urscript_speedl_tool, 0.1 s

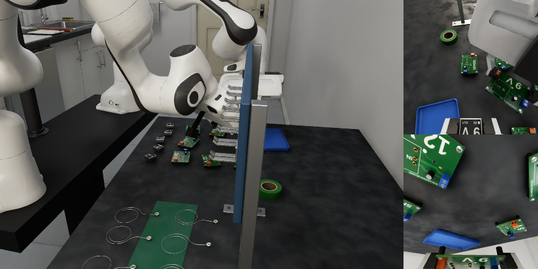R 65 393 907, 39 86 32, -63 0 78, 64. L 148 349 951, -12 72 -69, -97 8 25, 25. Camera 1274, 0 42 91, 100 -1 0

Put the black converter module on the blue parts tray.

speedl(in_tool([0.010, 0.006, 0.033, 0.32, 0.24, 0.89]), a=5) # right
rq_move(102) # right
speedl(in_tool([-0.136, -0.166, 0.047, 0.45, 0.08, -0.64]), a=5) # left
rq_move(255) # left
